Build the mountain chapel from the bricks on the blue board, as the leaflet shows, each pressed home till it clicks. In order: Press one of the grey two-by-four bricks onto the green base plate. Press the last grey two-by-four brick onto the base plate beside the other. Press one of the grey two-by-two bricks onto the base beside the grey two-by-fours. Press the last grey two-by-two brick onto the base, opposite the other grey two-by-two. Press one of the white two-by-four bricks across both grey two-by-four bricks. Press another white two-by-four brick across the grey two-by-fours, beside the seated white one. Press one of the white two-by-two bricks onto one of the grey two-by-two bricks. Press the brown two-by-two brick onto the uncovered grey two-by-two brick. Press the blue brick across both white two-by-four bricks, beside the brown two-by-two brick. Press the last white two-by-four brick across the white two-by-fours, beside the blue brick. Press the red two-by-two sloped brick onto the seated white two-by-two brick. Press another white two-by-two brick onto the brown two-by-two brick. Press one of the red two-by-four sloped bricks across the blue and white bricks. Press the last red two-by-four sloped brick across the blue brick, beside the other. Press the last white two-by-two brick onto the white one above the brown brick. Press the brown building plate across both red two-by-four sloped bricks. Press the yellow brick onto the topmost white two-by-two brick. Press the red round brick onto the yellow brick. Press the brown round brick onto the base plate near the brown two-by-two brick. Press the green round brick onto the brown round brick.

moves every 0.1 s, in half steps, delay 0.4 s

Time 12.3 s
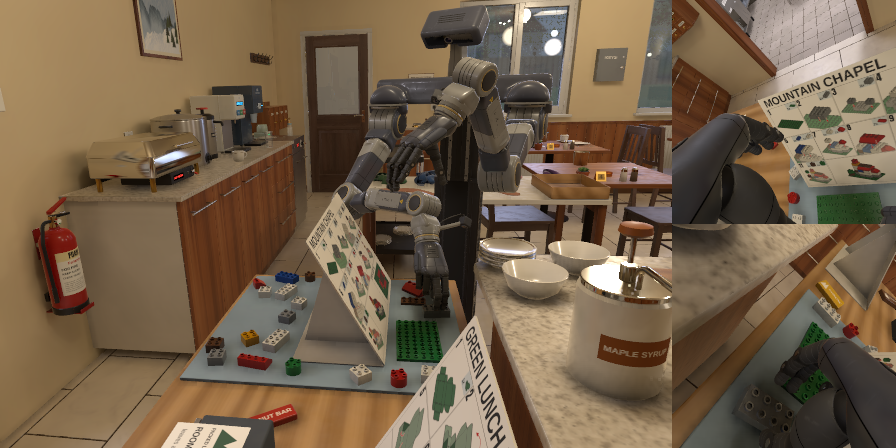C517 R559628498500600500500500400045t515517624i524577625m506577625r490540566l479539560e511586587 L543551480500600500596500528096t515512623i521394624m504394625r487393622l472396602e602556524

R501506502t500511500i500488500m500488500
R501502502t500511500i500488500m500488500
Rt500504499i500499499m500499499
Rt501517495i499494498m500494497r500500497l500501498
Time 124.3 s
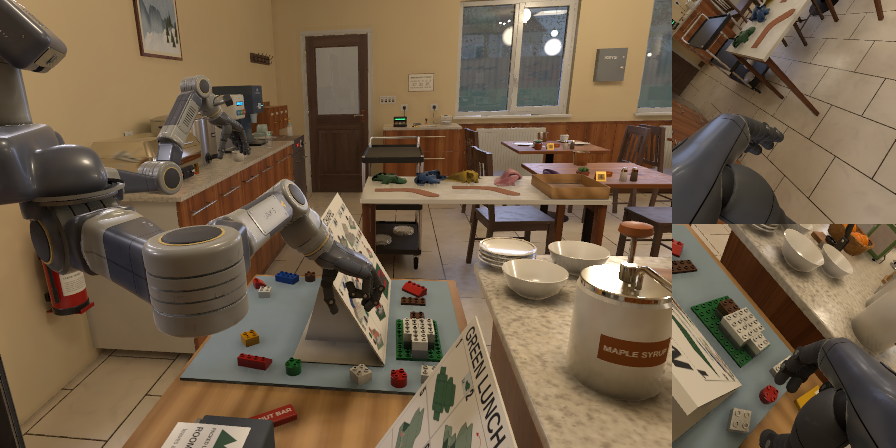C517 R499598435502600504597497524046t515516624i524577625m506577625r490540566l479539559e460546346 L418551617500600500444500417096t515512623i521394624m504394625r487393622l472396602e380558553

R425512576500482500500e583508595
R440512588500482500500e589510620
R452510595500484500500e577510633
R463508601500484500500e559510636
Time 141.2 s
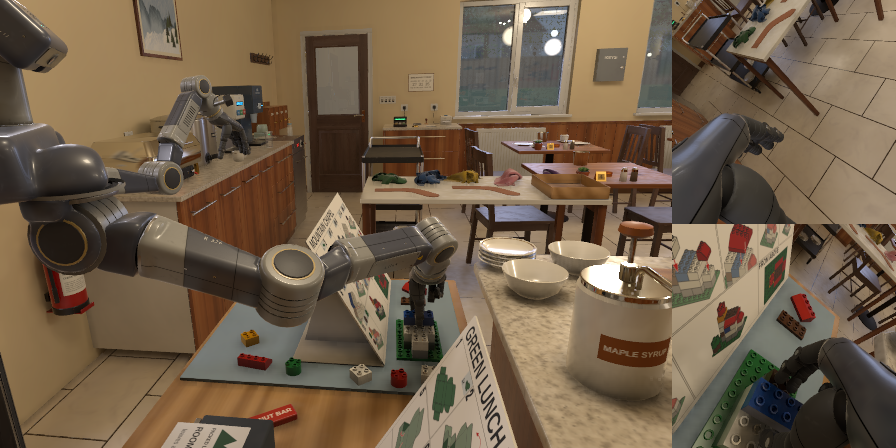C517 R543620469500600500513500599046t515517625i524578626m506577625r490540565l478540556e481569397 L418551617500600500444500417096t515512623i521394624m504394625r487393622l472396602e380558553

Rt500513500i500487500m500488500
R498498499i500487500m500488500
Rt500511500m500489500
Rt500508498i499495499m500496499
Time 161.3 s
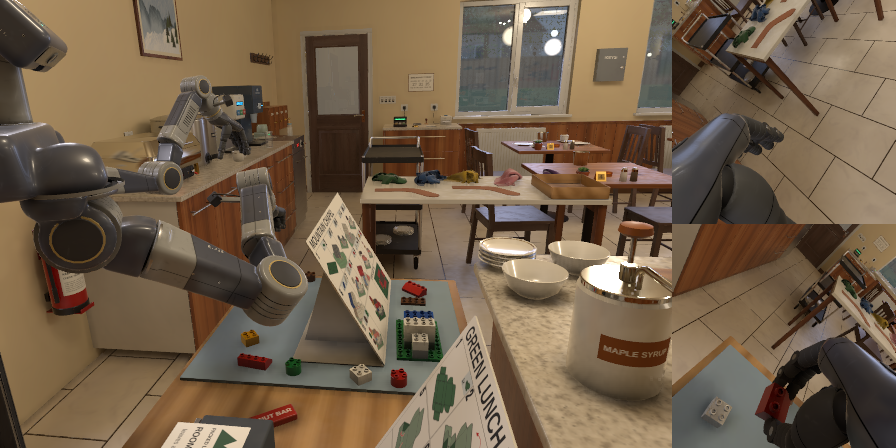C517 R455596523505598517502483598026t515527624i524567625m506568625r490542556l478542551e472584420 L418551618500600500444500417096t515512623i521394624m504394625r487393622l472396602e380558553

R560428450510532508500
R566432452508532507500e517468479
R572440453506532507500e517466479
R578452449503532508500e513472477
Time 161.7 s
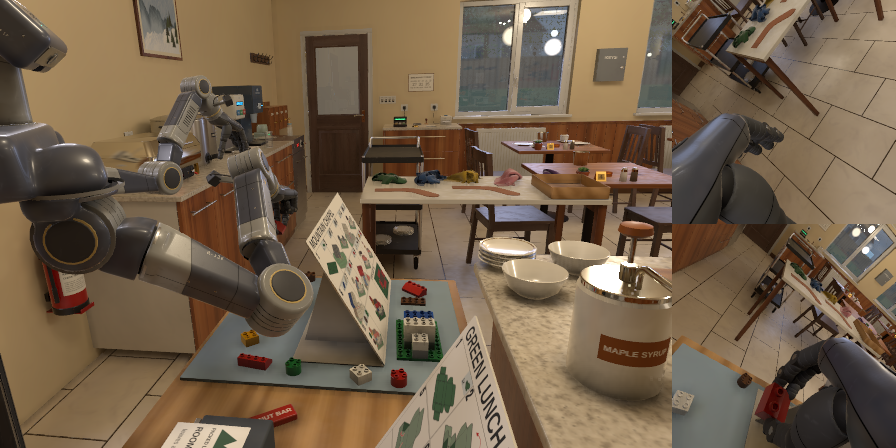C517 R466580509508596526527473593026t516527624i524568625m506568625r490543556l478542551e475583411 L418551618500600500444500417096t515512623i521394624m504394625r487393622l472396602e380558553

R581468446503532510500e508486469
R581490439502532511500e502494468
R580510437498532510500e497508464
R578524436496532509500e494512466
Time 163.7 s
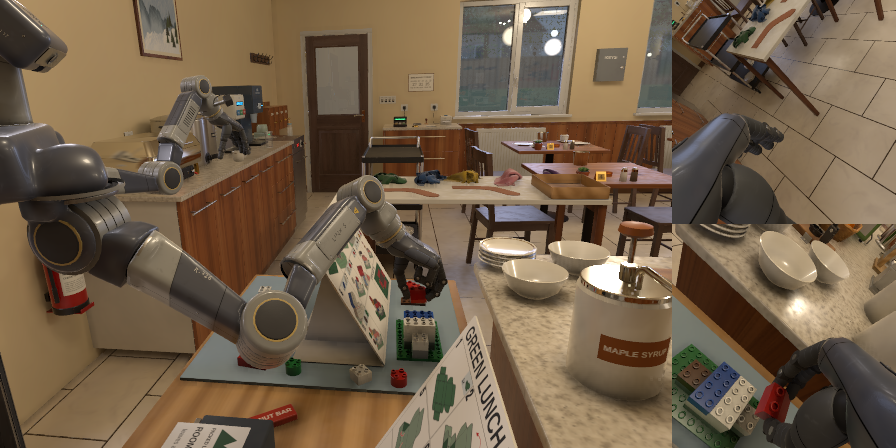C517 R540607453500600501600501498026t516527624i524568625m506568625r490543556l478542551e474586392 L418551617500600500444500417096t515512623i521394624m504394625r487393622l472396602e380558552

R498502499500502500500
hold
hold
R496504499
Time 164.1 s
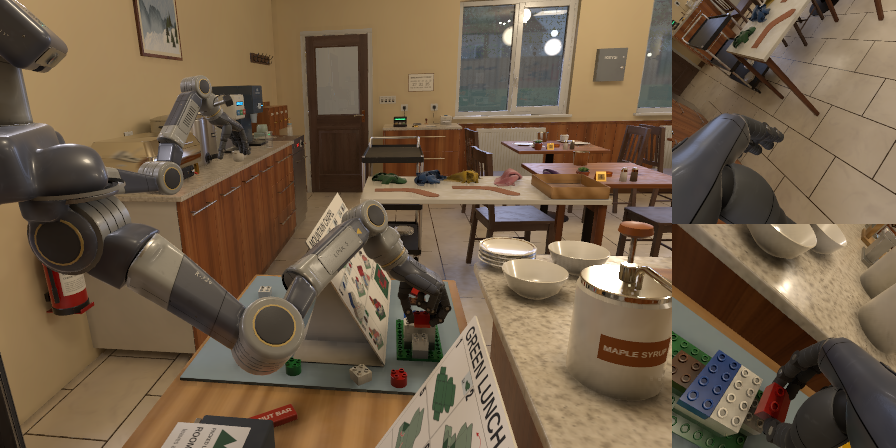C517 R541616452500600500599500488026t516527624i524568625m506568625r490543556l478542551e472588393 L418551617500600500444500417096t515512623i521394624m504394625r487393622l472396602e380558553

R496510499
R496516499
R498520499
R498520499
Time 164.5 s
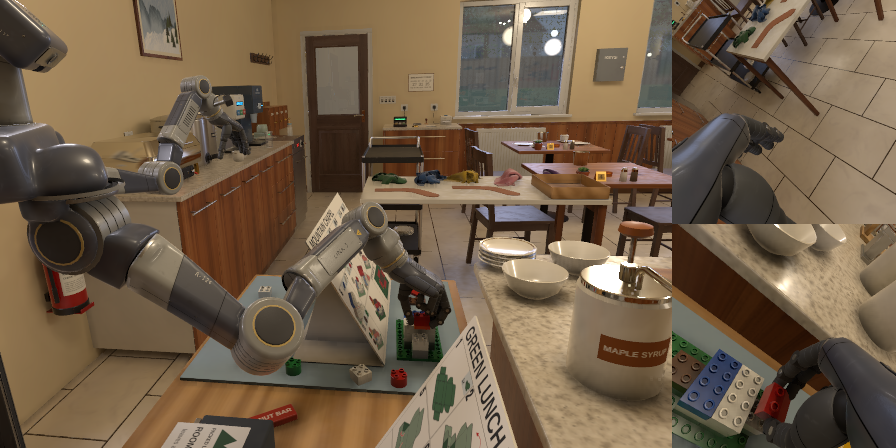C517 R541616452500600500599500487026t516527624i524568625m506568625r490543556l478542551e472588393 L418551617500600500444500417096t515512623i521394624m504394625r487393622l472396602e380558553

R497514501
R497510501
R498508499
hold
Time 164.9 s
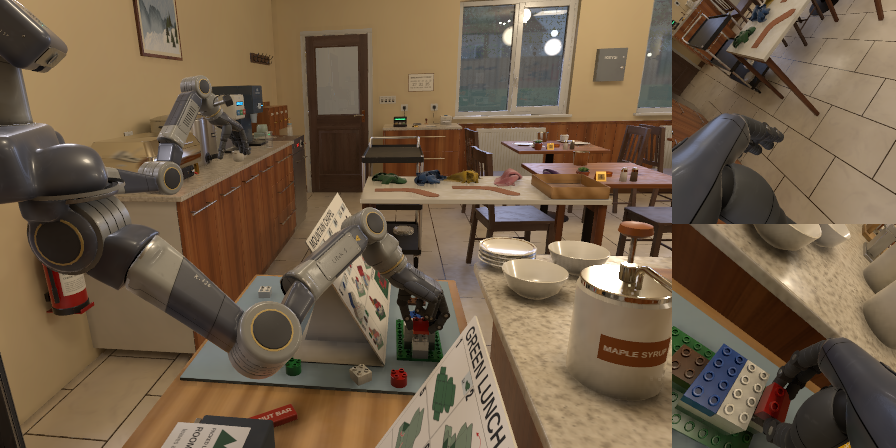C517 R541619452500600500599500487026t516527624i524568625m506568625r490543556l478542551e471590393 L418551617500600500444500417096t515512623i521394624m504394625r487393622l472396602e380558553

R499504497
R499510497
R498516499
R498522499
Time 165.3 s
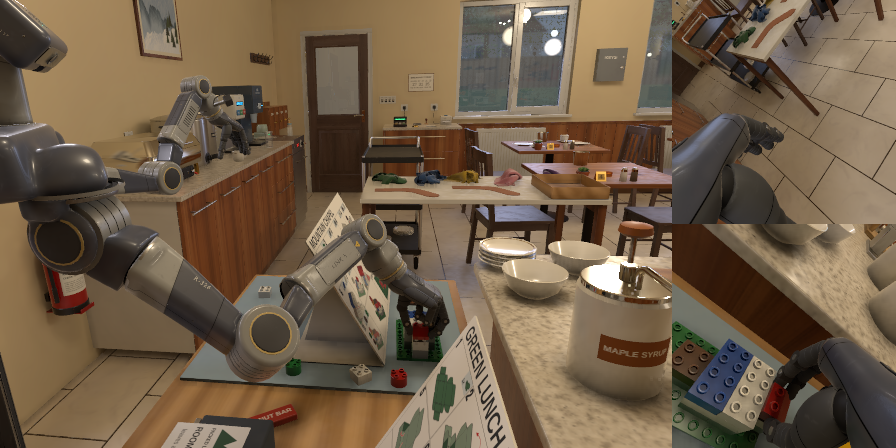C517 R541622453500600500599500487026t516527624i524567625m506568625r490543556l478542551e470591393 L418551617500600500444500417096t515512623i521394624m504394625r487393622l472396602e380558553

R499526497
R499522497
hold
hold
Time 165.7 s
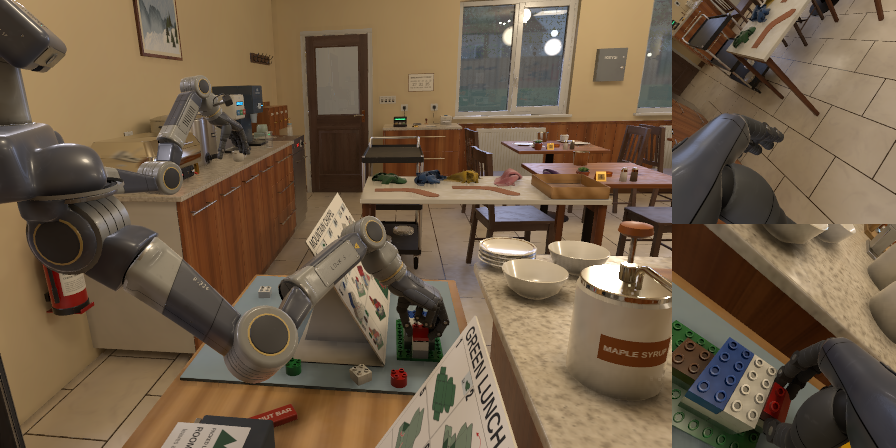C517 R541623453501600500599499487025t516527624i524567625m506568625r490543556l478542551e470592393 L418551617500600500444500417096t515512623i521394624m504394625r487393622l472396602e380558552

hold
R499512497
R499506497t502523492i498489497m500489496
R498502499t500508498i499496499m500496499
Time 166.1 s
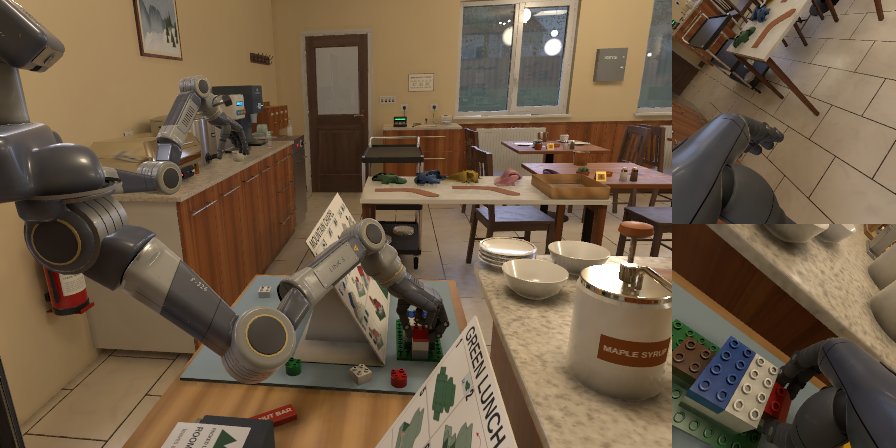C517 R541624453501600500599499487025t516527624i524567625m506567625r490543556l478542551e470592393 L417551617500600500444500417096t515512623i521394624m504394625r487393622l472396602e380558552

R498500499t500499500i500501500m500501500
Rt500498500i501502500m500502500
R497496497t500497500i501503500m500503500
R497482497t500497500i500504500m500504500e507488498
R498460499t500494500i500506500m500505500r500499502l500499501e514478501
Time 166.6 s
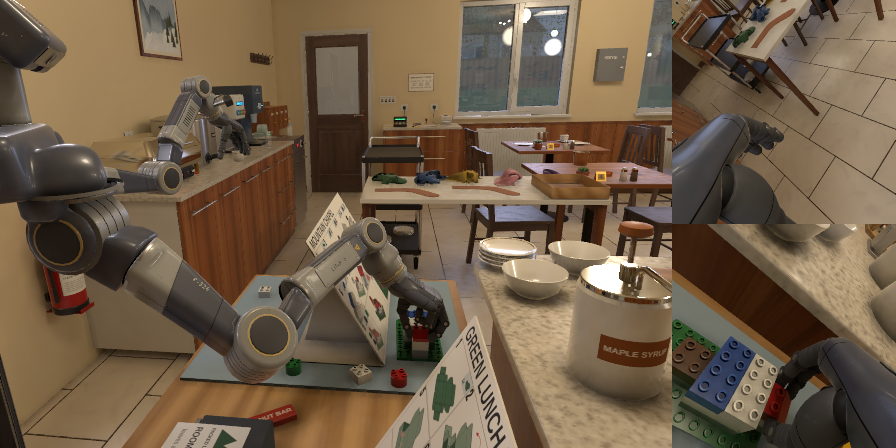C517 R541623453500600500599500487026t516526624i524567625m507568625r490543556l478542551e470592393 L418551618500600500444500417096t515512623i521394624m504394625r487393622l472396602e380558552

R497430507t500493500i499506500m500506500r500500504l501498505e522466509
R495408519503500499500r500499504l500499504e527458519
R491402535r500497504l500499503e529452531
R485408550503498499500r500498504l500500502e528450543
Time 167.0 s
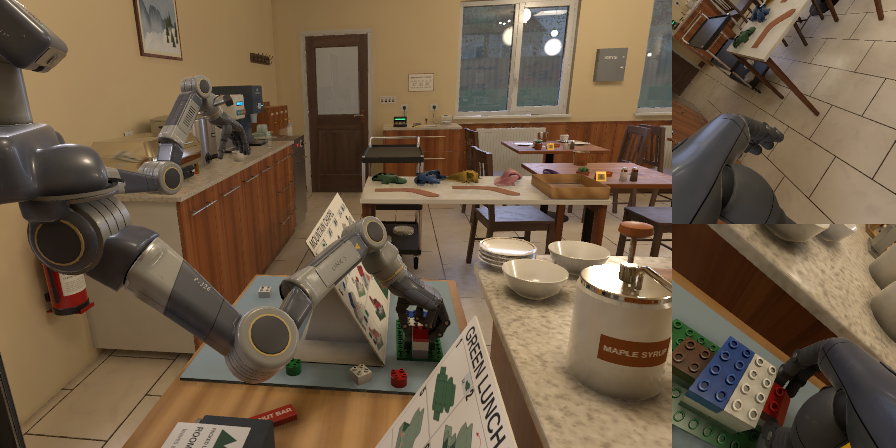C517 R541621453500600500599500487034t516522624i524572625m506572625r490543556l478542551e471590393 L418551617500600500444500417096t515512623i521394624m504394625r487393622l472396602e380558553

R481414561504498500500r500499505e523450552
R478420567504498500500l501500502e519448557
R476426574504498500500
R473430575505498498500l500500502
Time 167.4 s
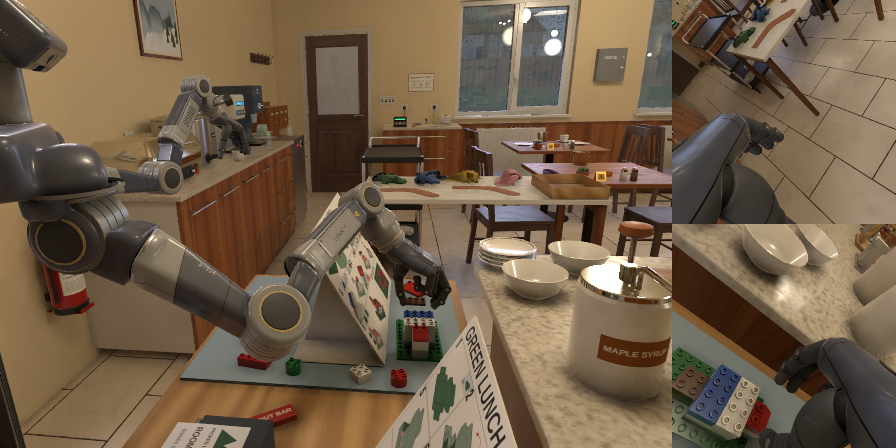C517 R540602459501600501599500487046t515516624i524577625m506577625r490540561l478540555e477580399 L418551617500600500444500417096t515512623i521394624m504394625r487393622l472396602e380558553

R468434578l500500502
R463440580503498499500
R456444580504498500500
R452448580505498498500l501499501e485456567
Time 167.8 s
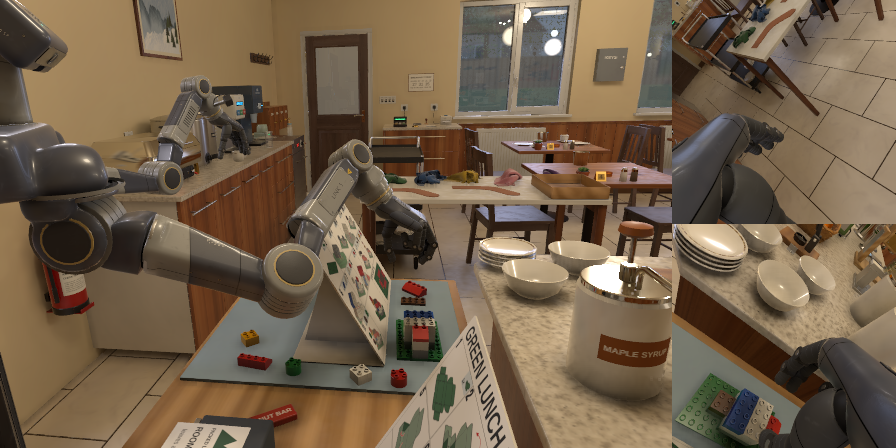C517 R535585475501600505599499489046t515516624i524577625m506577625r490540566l478540557e480569412 L418551617500600500444500417096t515512623i521394624m504394625r487393622l472396602e380558553

R446454578e481452566
R440458578
R432464575503498499500
R427472572
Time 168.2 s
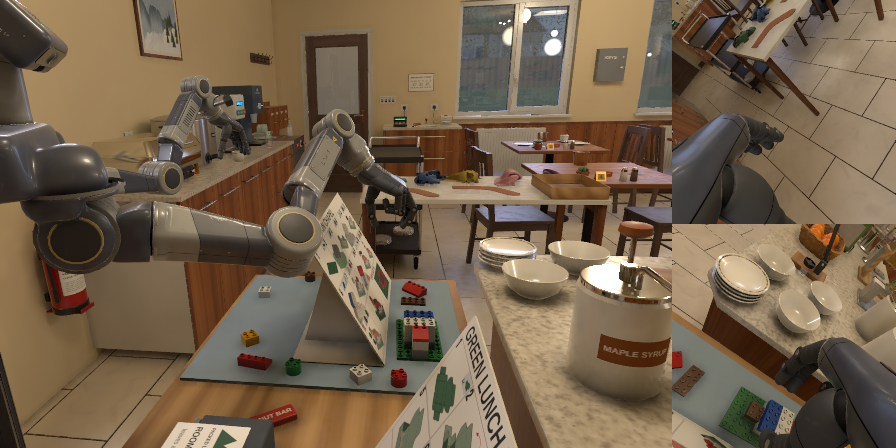C517 R528573491502600507600499490046t515516624i524577625m506577625r490540566l478540559e479561424 L418551618500600500444500417096t515512623i521394624m504394625r487393622l472396602e380558553

R424482569
R420488568
R417498564500498500500
R416508562
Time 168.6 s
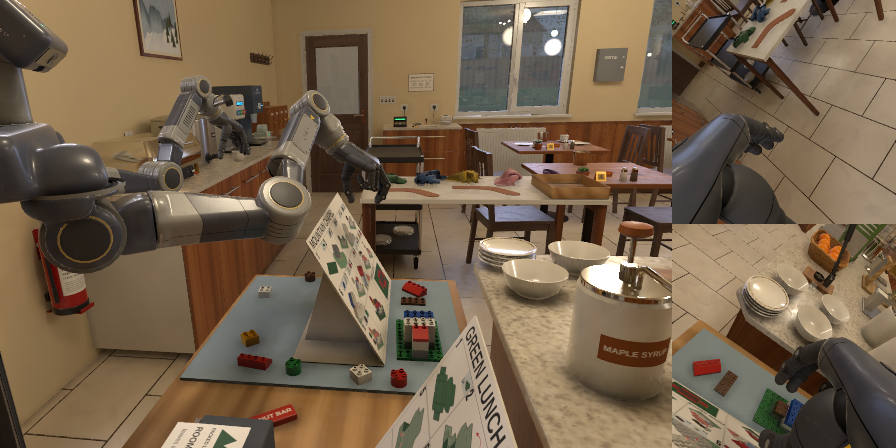C517 R515564509503600509600498491046t515516624i524577625m506577625r490540566l479539560e474552439 L418551618500600500444500417096t515512623i521394624m504394625r487393622l472396602e380558553

R417522558500498500500e450494547 Le502496501
R420538552498498499500
R428558541497498501500
R437576529497498501500
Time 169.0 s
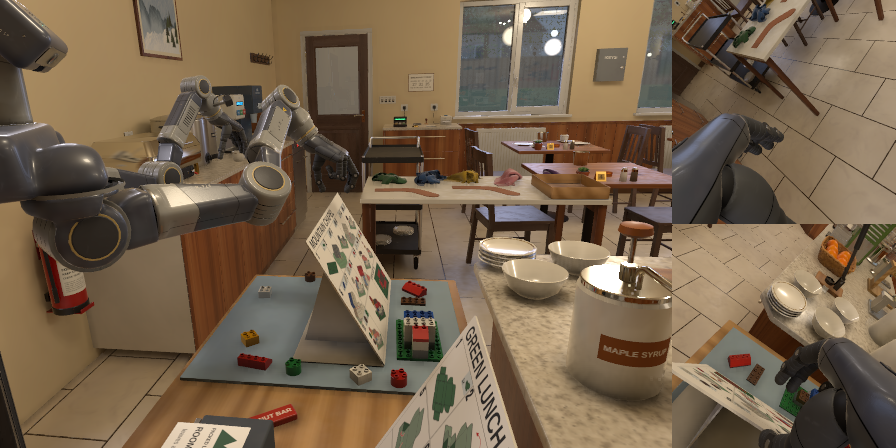C517 R495562526503600509600498492046t515516624i524577625m506577625r490540566l479539560e460548455 L418551618500600500444500417096t515512623i521394624m504394625r487393622l472396602e380558553

R444588517497498501500
R447592505497498501500
R448592495497498501500
R451594488496498500500e491554495
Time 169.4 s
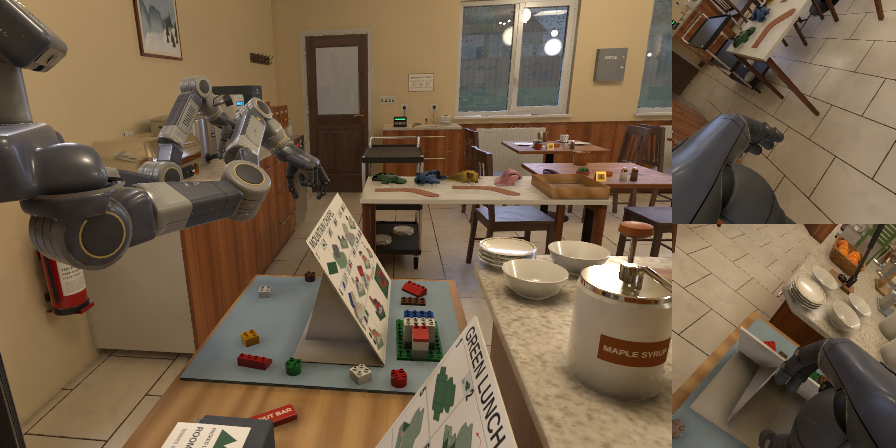C517 R479570537502600507600498493046t515516624i524577625m506577625r490540566l479539560e453550462 L418551618500600500444500417096t515512623i521394624m504394625r487393622l472396602e380558552

R452594486495498502500e490550492
R451592483
R450592480497500501500
R454588480496500500500
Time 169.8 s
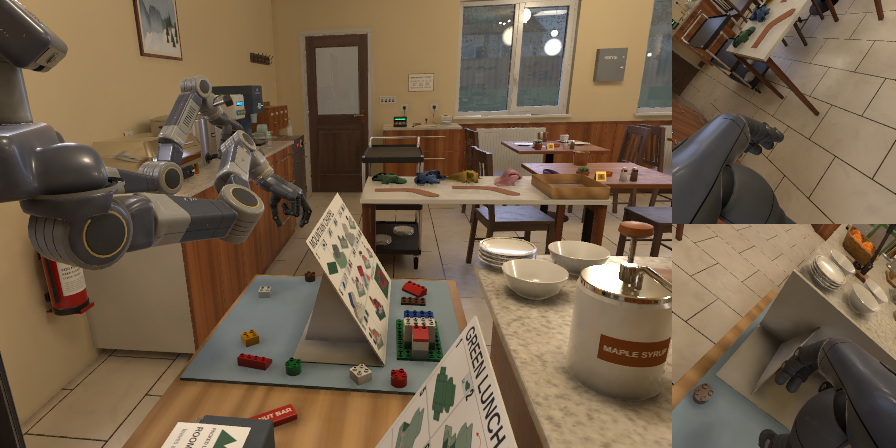C517 R466593539502600504600498495046t515516624i524577625m506577625r490540566l479539560e448565462 L418551618500600500444500417096t515512623i521394624m504394625r487393622l472396602e380558552

R462574483
R468560483499498502500
R479542488
R490524492
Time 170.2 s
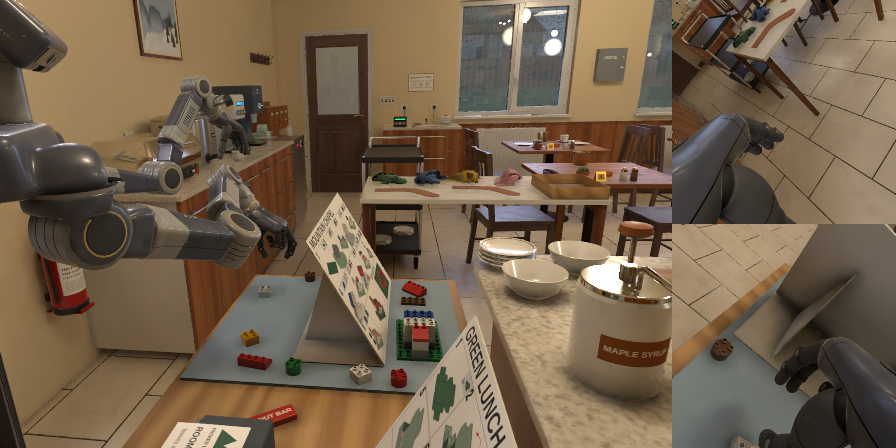C517 R457612536501600502600499496046t515516624i524577625m506577625r490540566l479539560e446575460 L418551618500600500444500417096t515512623i521394624m504394625r487393622l472396602e380558552

R495510496
R497502497
hold
hold
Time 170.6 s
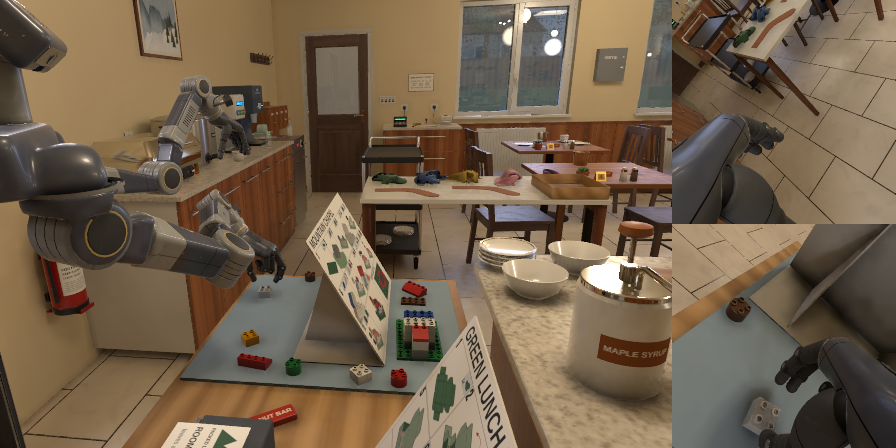C517 R450626533500600500600500496046t515516624i524577625m506577625r490540566l479539560e443583458 L418551618500600500444500417096t515512623i521394624m504394625r487393622l472396602e380558552

hold
hold
R501498496
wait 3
R501514498500502500500
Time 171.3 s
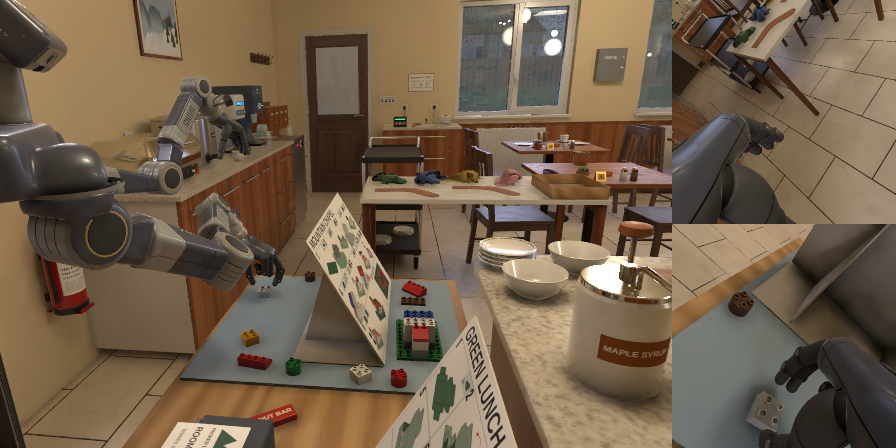C517 R449627533500600500600500496046t515516624i524577625m506577625r490540566l479539560e443584458 L418551618500600500444500417096t515512623i521394624m504394625r487393622l472396602e380558552

R501526498t500504500i500497500m500497500
R499528497t500507500l500500499e496500505
R499522497500500500500t499503500l500501500e499498502
R501512496t499508500i500491500m500491500e497502501
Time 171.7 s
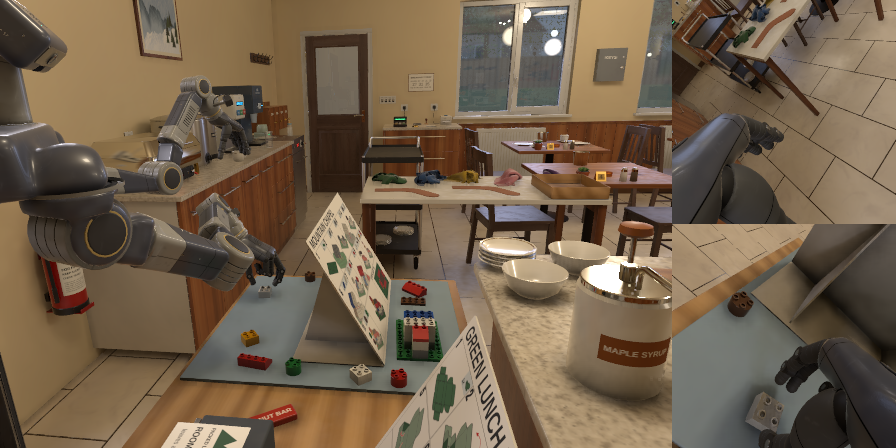C517 R449628533500600500600500496046t515516624i524577625m506577625r490540566l479539560e442584458 L418551618500600500444500417096t515512623i521394624m504394625r487393622l472396602e380558552

R500506496t500510500i500489500m500489500
R499500497500500500500i500489500m500489500
Rt501500500i500500499m499500500l500499500
R499500497t501512496i499495498m499495497r500500499l500500498
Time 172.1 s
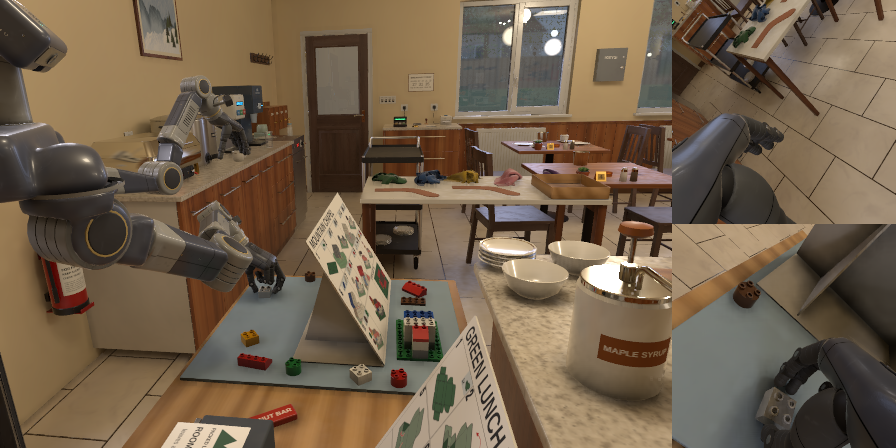C517 R449633533500600500600500495036t515521624i524573625m506573625r490540566l479539560e442585458 L418551618500600500444500417096t515512623i521394624m504394625r487393622l472396602e380558552

Rt503525492i498490497m499490495r500500497
Rt503531488i498486496m500486494l501501497
Rt503529489i498485495r500500497
Rt503530489i498484495m500485494r500500497l501501498e503492503
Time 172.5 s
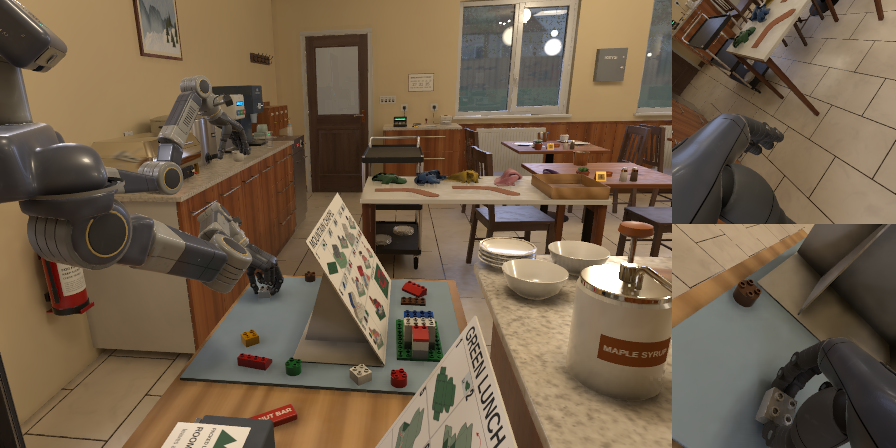C517 R449633533500600500600500495029t515524625i524568625m506568626r490540566l478539560e442585458 L418551618500600500444500417096t515512623i521394624m504394625r487393622l472396602e380558552

Rm499484494l500500498e513480505
R499498497r500500497l500500498e519468507
Rl500500498e519464507
Rr500501497l500501498e513464510
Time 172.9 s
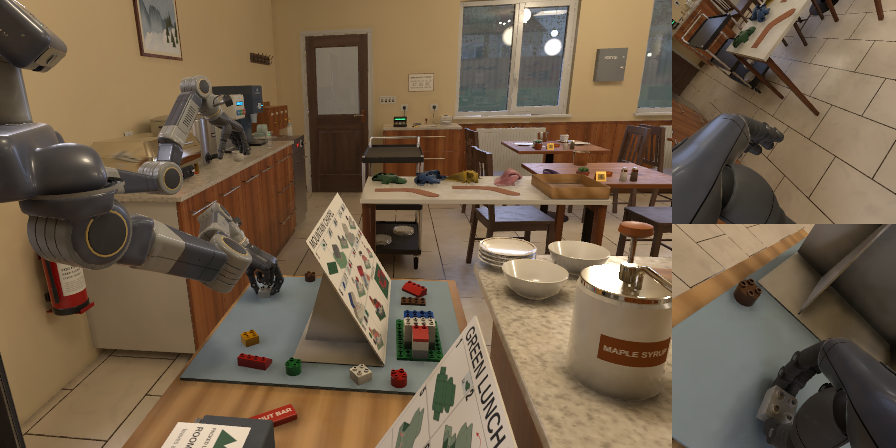C517 R449634533500600500600500496026t515527624i523567625m507567625r490540562l479540557e442585458 L418551618500600500444500417096t515512623i521394624m504394625r487393622l472396602e380558552

Re512464509
Rt502530489r500501498l500501498e511464511
hold
hold
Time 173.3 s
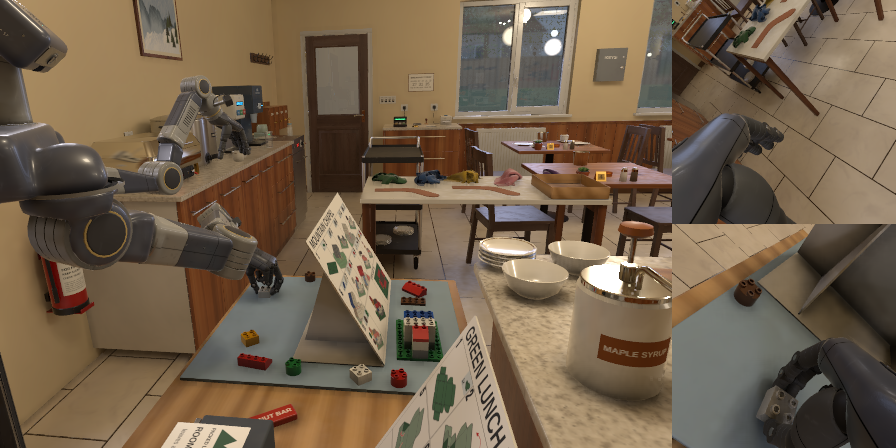C517 R449634533500600500600500496026t515526624i523567625m506567625r490540559l478541554e446577459 L418551618500600500444500417096t515512623i521394624m504394625r487393622l472396602e380558552

Rr500501499l500500499
hold
hold
R500482496r499501499
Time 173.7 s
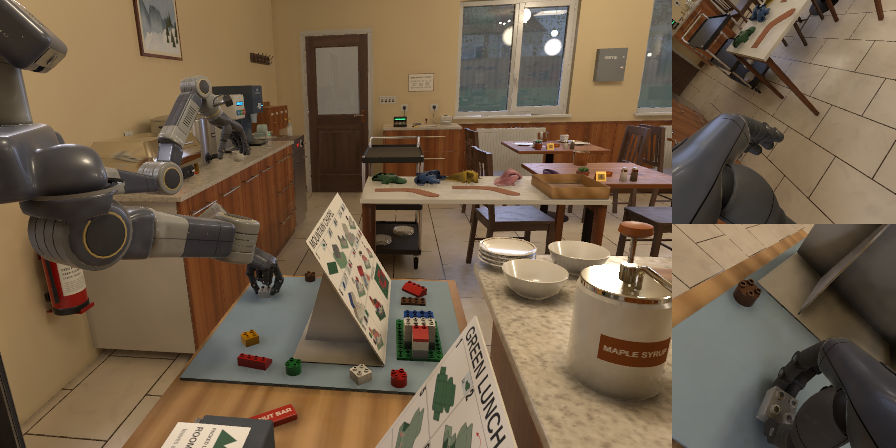C517 R449634533500600500600500495026t515526624i523567625m506567625r490541557l478542552e448573460 L418551618500600500444500417096t515512623i521394624m504394625r487393622l472396602e380558552

R503460497e508480501
R515432495505500498500e523468496
R529412492510500495500e538462485
R537404487514500492500e545460477
R541404482516500491500
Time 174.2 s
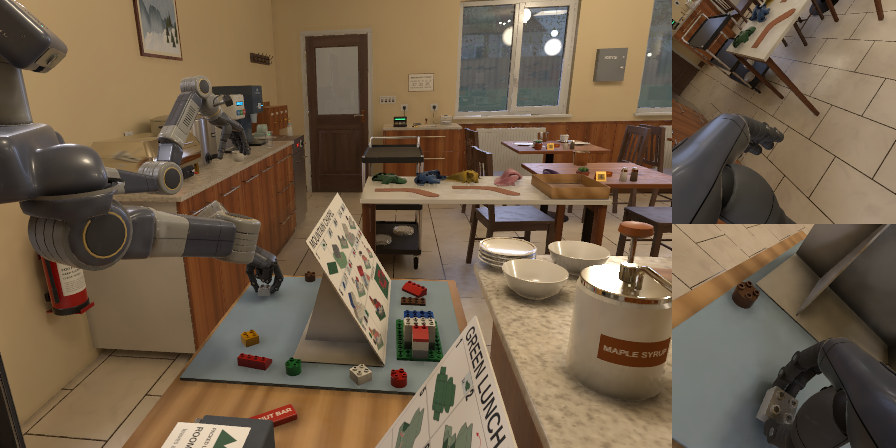C517 R449631533500600500600500496026t515526624i523567625m506567625r490542556l478542551e448572460 L418551618500600500444500417096t515512623i521394624m504394625r487393622l472396602e380558552

R545406479518502492500
R545406477519502490500
R544408474517502489500e540462462
R546408471516502491500e539458459
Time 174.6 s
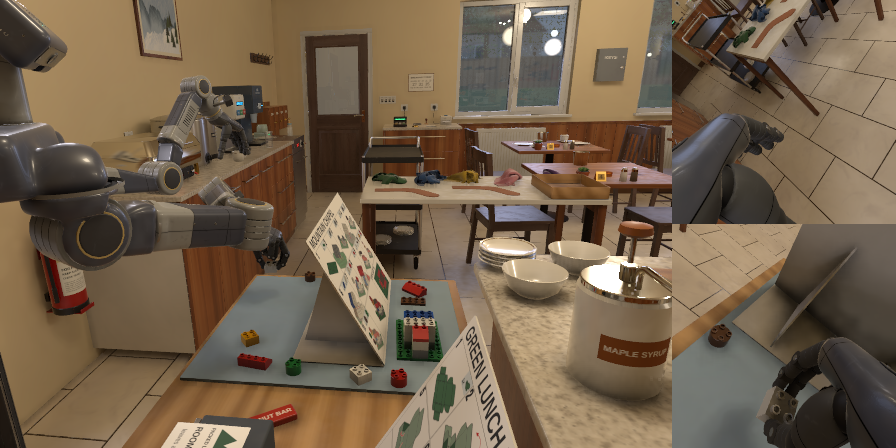C517 R457609531505599510600495495026t515526624i523567625m506567625r489543556l478542551e459562455 L418551618500600500444500417096t515512623i521394624m504394625r487393622l472396602e380558552

R547410467516502493500
R549414461514502492500
R553416458513502494500
R555420457510502495500e528466449
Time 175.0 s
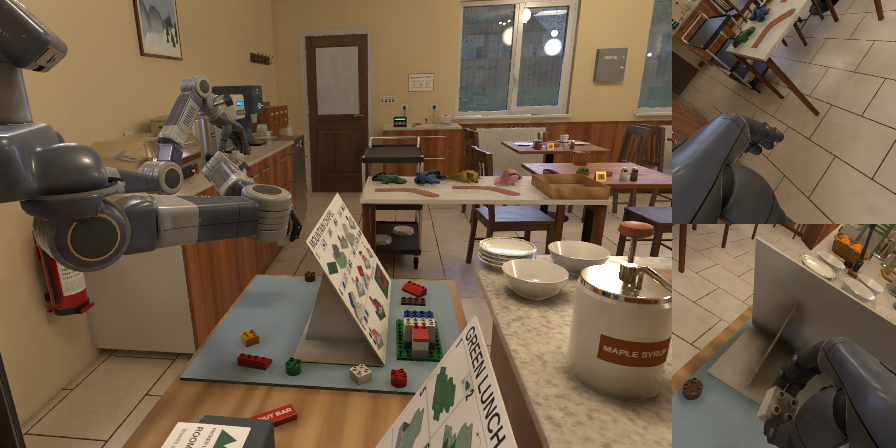C517 R467591527512597522599489493026t515526624i523567625m506567625r489543556l478542551e466557449 L418551618500600500444500417096t515512623i521394624m504394625r487393622l472396602e380558552

R563428454508502497500e528466444
R570440452e524476443
R582462455e523488440
R591484458500502500500
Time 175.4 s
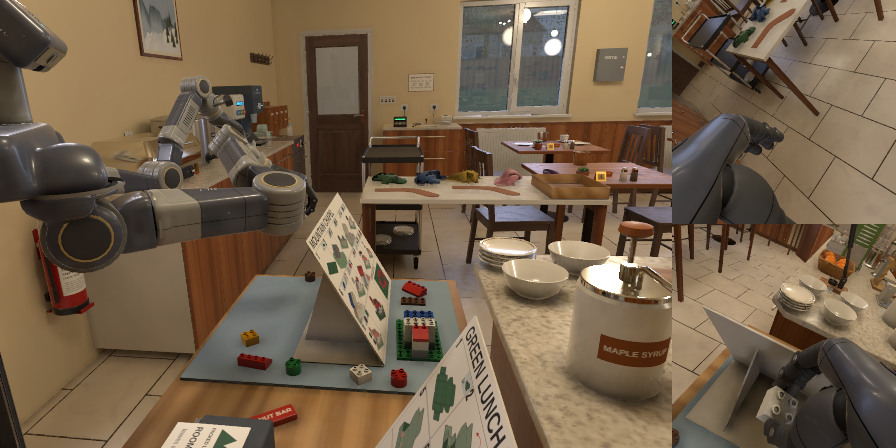C517 R478572519516593532599486490026t515526624i523567625m506567625r489543556l478542551e474550439 L418551618500600500444500417096t515512623i521394624m504394625r487393622l472396602e380558552

R594512461497502501500
R593534465494502504500
R588546467492502505500e509520467
R580556465490502505500e506518472
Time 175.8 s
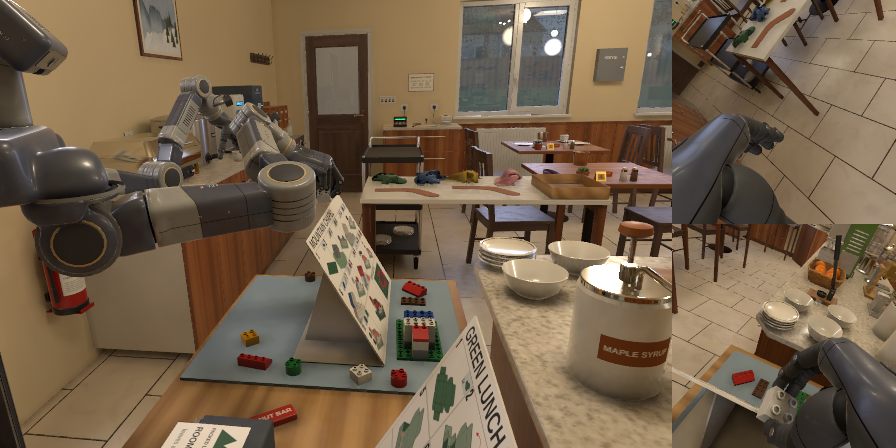C517 R495561510518592534598485489026t515526624i523567625m506567625r489543556l478542551e480544426 L418551618500600500444500417096t515512623i521394624m504394625r487393622l472396602e380558553

R574560458489502506500t501530489e505522476
R571562455486502508500e503526482
R566564451484502509500e501522486
R561566448484502509500e501516486
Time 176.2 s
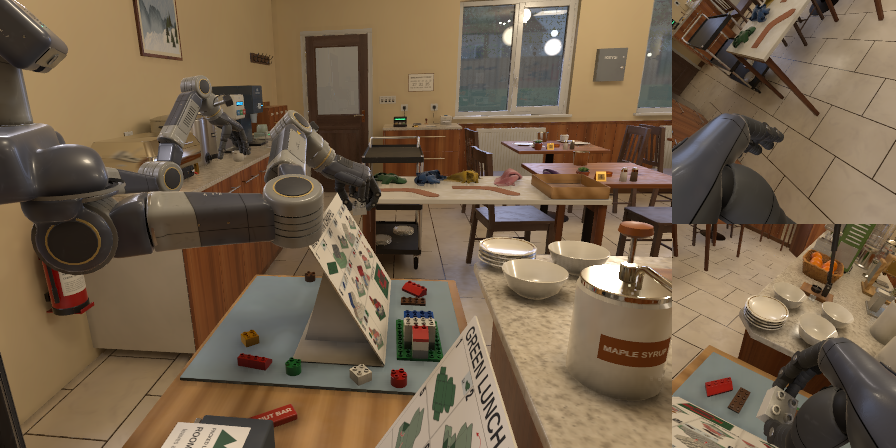C517 R516570503515595528599488489026t515526624i523567625m506567625r489543556l478542551e483548416 L418551618500600500444500417096t515512623i521394624m504394625r487393622l472396602e380558553

R555568446482502508500
R551572445482502508500
R542578452484502509500
R534580457486502508500
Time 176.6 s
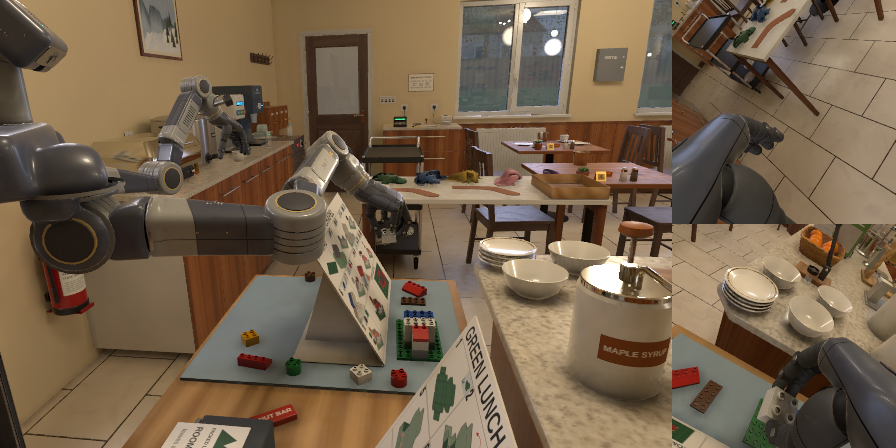C517 R533586491508599515599494488026t513527624i523567625m506567625r489543556l478542551e483553410 L418551618500600500444500417096t515512623i521394624m504394625r487393622l472396602e380558552

R522574470490502505500
R512564481e497524507
R503544493498500499500e497512503
R500526494e498510506
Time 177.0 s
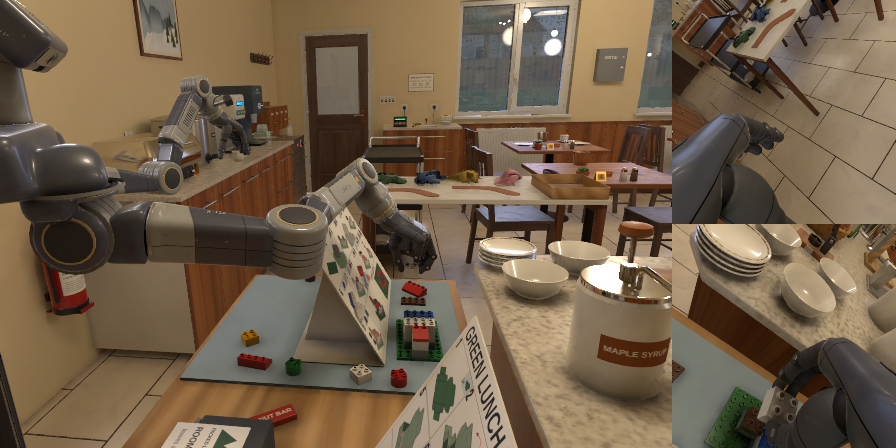C517 R542604480501600503599499488026t513527624i523567625m506567625r489543556l478542551e483559409 L418551617500600500444500417096t515512623i521394624m504394625r487393622l472396602e380558553

hold
R498502499t504530489
hold
hold
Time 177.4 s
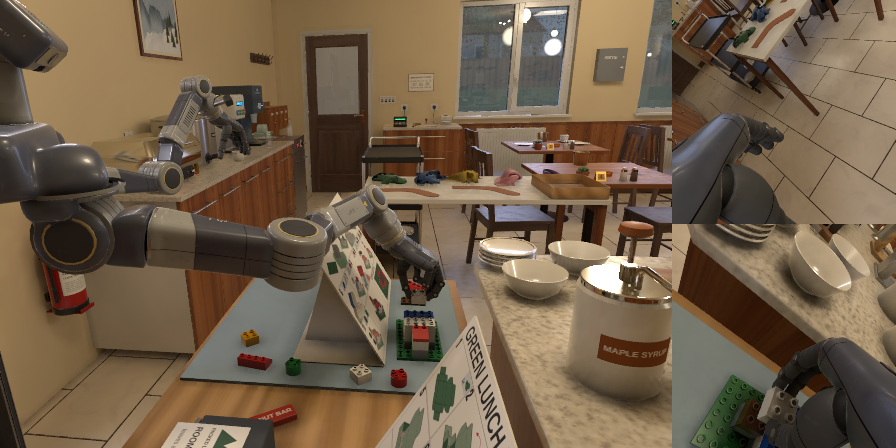C517 R544614478500600500599500487026t513527624i523567625m506567625r489543556l478542551e482563409 L418551617500600500444500417096t515512623i521394624m504394625r487393622l472396602e380558552

hold
hold
R497498497
R496498499
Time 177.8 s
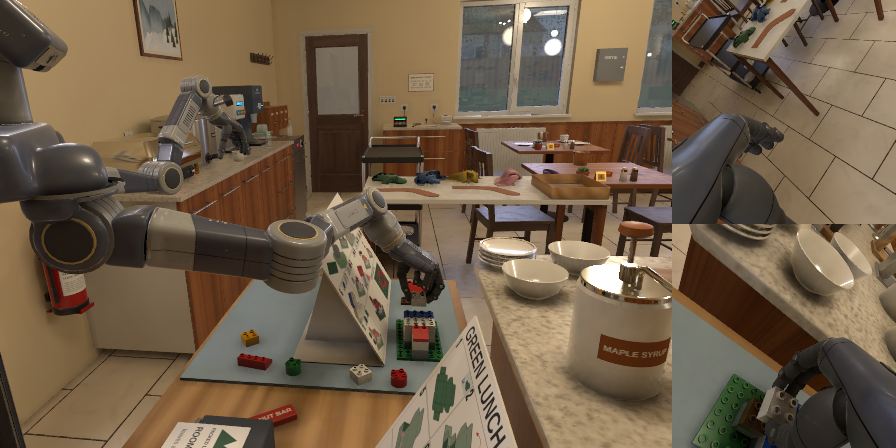C517 R544615478500600500599500487026t514526624i523567625m506567625r489543556l478542551e482563409 L418551617500600500444500417096t515512623i521394624m504394625r487393622l472396602e380558552

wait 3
R498506499500502500500
R498512499500504500500
R498518499
R500520496
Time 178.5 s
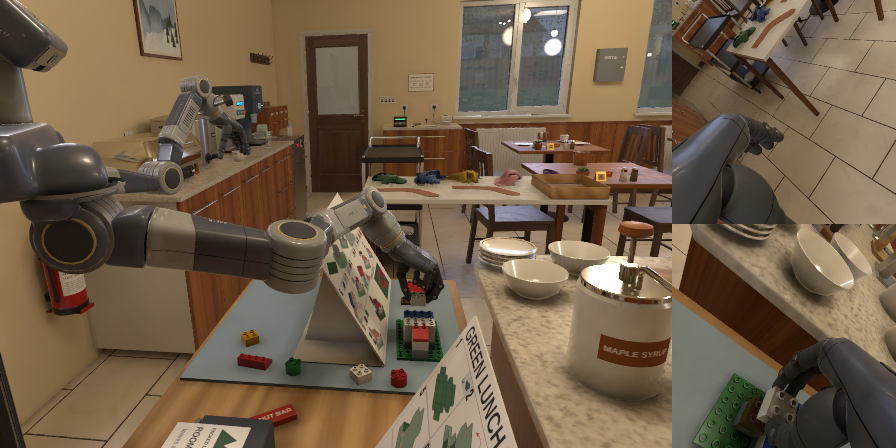C517 R544615478500600500599500487026t514526624i523567625m506567625r489543556l478542551e482564409 L418551618500600500444500417096t515512623i521394624m504394625r487393622l472396602e380558552

R500518496
R500516496
R499512497
R498506499
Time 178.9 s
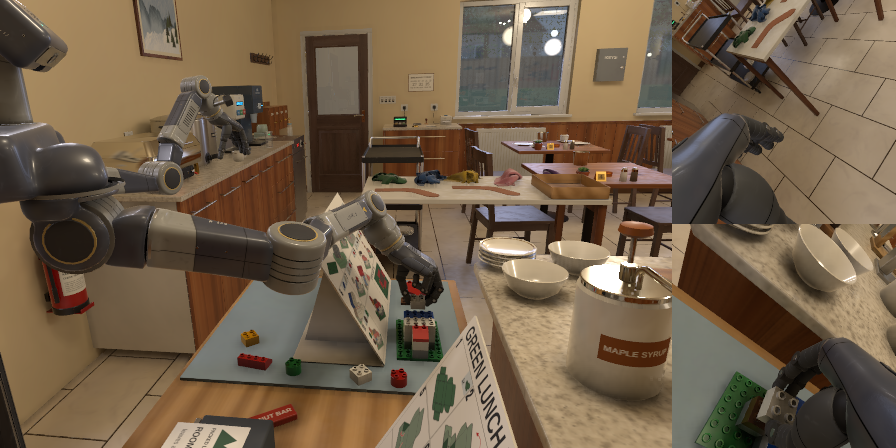C517 R544617478500600500599500485026t514526624i523567625m506567625r489543556l478542551e482565410 L418551618500600500444500417096t515512623i521394624m504394625r487393622l472396602e380558552

R498504499
R499504497
R497508497
R497516497
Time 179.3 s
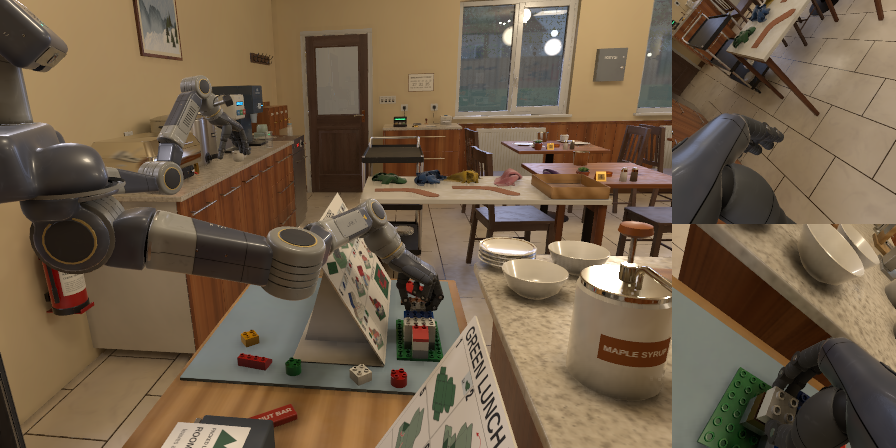C517 R544621478500600500599500485026t514526624i523567625m506567625r489543556l478542551e481567410 L418551617500600500444500417096t515512623i521394624m504394625r487393622l472396602e380558552

R499522497
R499526497
hold
hold
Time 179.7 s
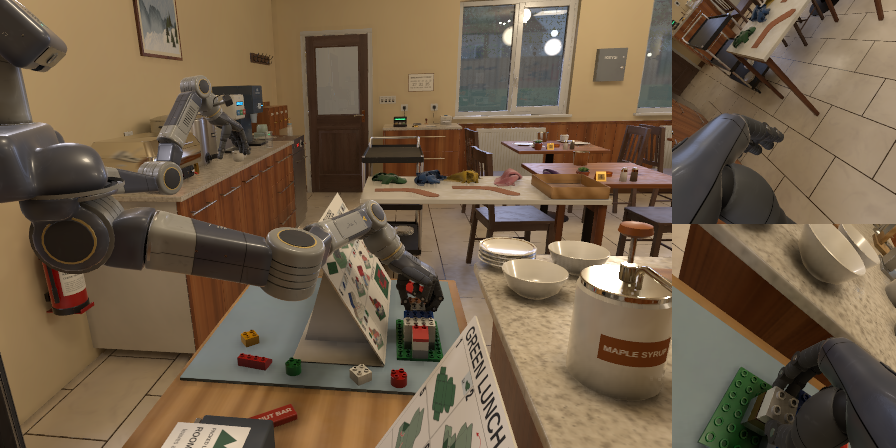C517 R544622478501600500599499485025t514527624i523567625m506567625r489543556l478542551e481567410 L418551617500600500444500417096t515512623i521394624m504394625r487393622l472396602e380558552

hold
R497522497
R497520497
R497514497
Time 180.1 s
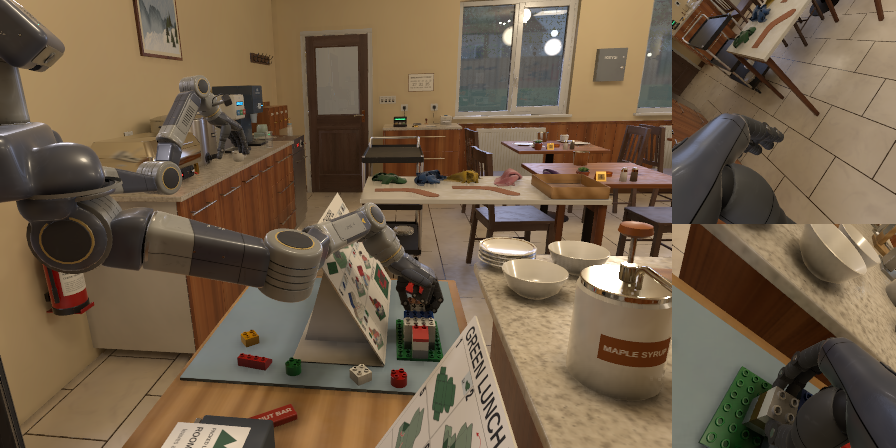C517 R544623478501600500599499486025t514526624i523567625m506567625r489543556l478542551e481568411 L417551617500600500444500417096t515512623i521394624m504394625r487393622l472396602e380558552

R497506497t503524493i499489497m500489496
R497502497t501508498i500496499m500496499
R497502497t500499500i500501500m500501500
Rt500498500i500502500m500502500
Rt500497500i500503500m500503500
